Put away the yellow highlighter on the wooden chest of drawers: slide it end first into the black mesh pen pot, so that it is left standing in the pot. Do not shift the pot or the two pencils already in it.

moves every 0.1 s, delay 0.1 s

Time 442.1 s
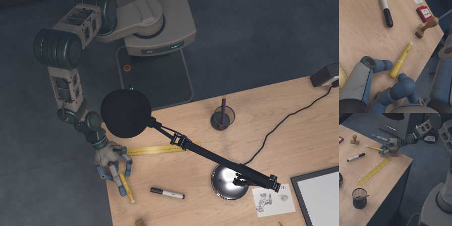C574 R452751256536564432412500453025t500478657i628500634m500522657r523500598e426649337

hold
hold
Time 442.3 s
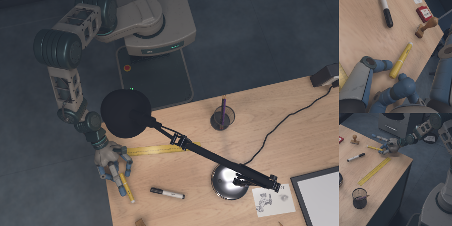C574 R452751256536564432412500453025t500478657i628500634m500522657r523500598e426649337

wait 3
R500499500
Rt500500501
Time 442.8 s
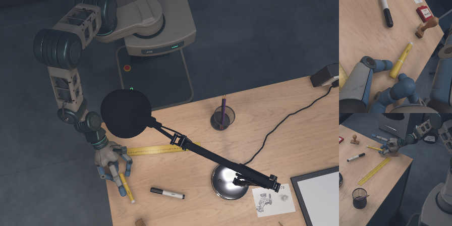C574 R452751256536564432412500453025t500478657i628500634m500522657r523500598e426649337

hold
Rt500499500
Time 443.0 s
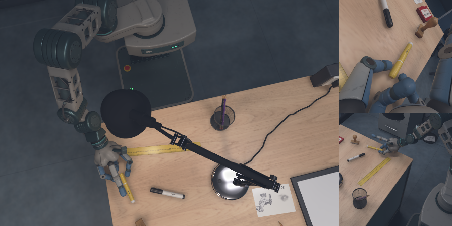C574 R452751257536564432412500453025t500478658i628500634m500522657r523500598e426649337

Rt500500499
hold
Rt500505500m500496500
Rt500509500m500493500
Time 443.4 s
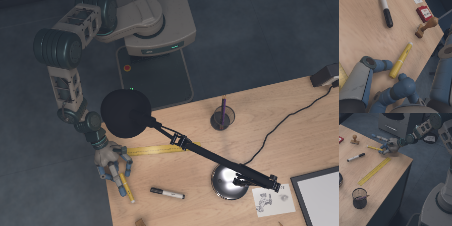C574 R452751256536564432412500453025t500478657i628500634m500522657r523500598e426649337

Rm500493500
Rt500504500m500493500
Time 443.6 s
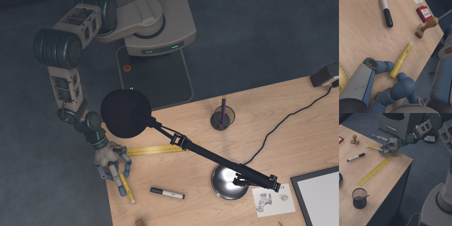C574 R452751256536564432412500453015t500484658i628500634m500518658r523500598e426649337

Rt500503500m500493500
Rt500504499m500493500
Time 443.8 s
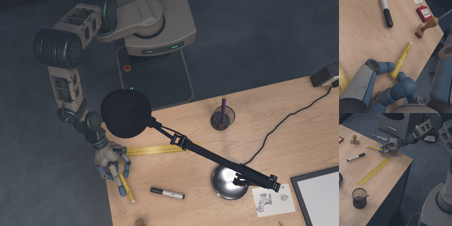C574 R452751256536564432412500453013t500485658i628500634m500517659r523500598e426649337

Rt500506497m500492499
Rt500507496m500489496
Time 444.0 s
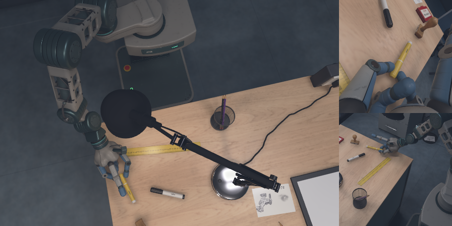C574 R452751256536564432412500453012t500485659i628500634m500516660r523500598e426649337

Rt500508495m500485493
Rt500508495
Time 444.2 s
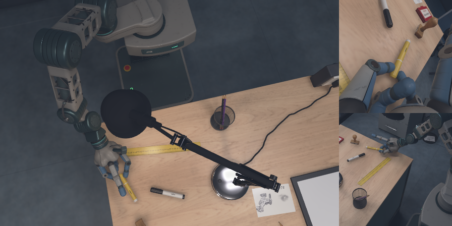C574 R452751256536564432412500453011t500486658i628500634m500516661r523500598e426649337

hold
hold
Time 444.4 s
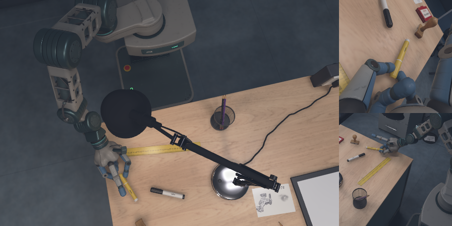C574 R451751256536564432412500453011t500486657i628500634m500516660r523500598e426649337

R500499500
R501497500
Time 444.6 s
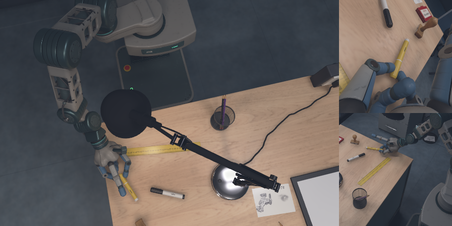C574 R452751256536564432412500453011t500486657i628500634m500516661r523500598e426649337

R502491500500499501500
R505484501499497503500
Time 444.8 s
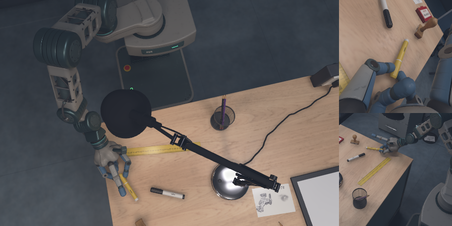C574 R452750257536565433412500453011t500486657i628500634m500516660r523500598e426648337

R512477504498493506500
R519474507498489510500
